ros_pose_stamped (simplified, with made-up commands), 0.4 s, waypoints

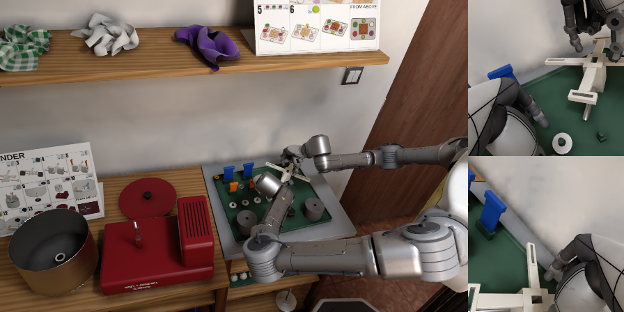R 643 -141 908, 0 0 -100, 96 -26 0, 36, tips 13 14 134, 16 86 136, 7 47 80, -11 44 72. L 637 12 859, -13 -22 -97, -87 50 0, 25, tips 14 -22 134, 16 -80 136, 7 -47 80, -11 -44 71. Base. Camera 176 842 1915, 46 -58 -67, -74 -67 7
right_pose: {position: {x: 0.6432, y: -0.1406, z: 0.9079}, orientation: {x: -0.795, y: -0.607, z: 0.000, w: 0.001}}
right_gripper: {position: 0.0359}
right_thumb: {thumb_x: 0.0127, thumb_y: 0.0145, thumb_z: 0.1339}
right_index: {index_x: 0.0165, index_y: 0.0857, index_z: 0.1357}
right_middle: {middle_x: 0.0066, middle_y: 0.0474, middle_z: 0.0803}
right_ring: {ring_x: -0.0108, ring_y: 0.0436, ring_z: 0.0717}
left_pose: {position: {x: 0.6373, y: 0.0122, z: 0.8591}, orientation: {x: 0.496, y: -0.858, z: 0.064, w: 0.113}}
left_gripper: {position: 0.0250}
left_thumb: {thumb_x: 0.0139, thumb_y: -0.0221, thumb_z: 0.1341}
left_index: {index_x: 0.0162, index_y: -0.0800, index_z: 0.1357}
left_middle: {middle_x: 0.0067, middle_y: -0.0466, middle_z: 0.0802}
left_ring: {ring_x: -0.0108, ring_y: -0.0436, ring_z: 0.0714}
base: {forward: 0.0000, left: 0.0000, turn_left: 0.000}

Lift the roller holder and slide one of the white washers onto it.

right_pose: {position: {x: 0.6440, y: -0.1390, z: 0.8874}, orientation: {x: -0.795, y: -0.607, z: 0.000, w: 0.001}}
right_gripper: {position: 0.0279}
right_thumb: {thumb_x: 0.0139, thumb_y: 0.0179, thumb_z: 0.1339}
right_index: {index_x: 0.0165, index_y: 0.0768, index_z: 0.1357}
right_middle: {middle_x: 0.0068, middle_y: 0.0469, middle_z: 0.0806}
right_ring: {ring_x: -0.0108, ring_y: 0.0436, ring_z: 0.0718}
left_pose: {position: {x: 0.6289, y: 0.0028, z: 0.8416}, orientation: {x: 0.496, y: -0.858, z: 0.068, w: 0.112}}
left_gripper: {position: 0.0224}
left_thumb: {thumb_x: 0.0139, thumb_y: -0.0251, thumb_z: 0.1341}
left_index: {index_x: 0.0162, index_y: -0.0769, index_z: 0.1357}
left_middle: {middle_x: 0.0066, middle_y: -0.0468, middle_z: 0.0807}
left_ring: {ring_x: -0.0108, ring_y: -0.0436, ring_z: 0.0717}
base: {forward: -0.0001, left: -0.0001, turn_left: 0.000}
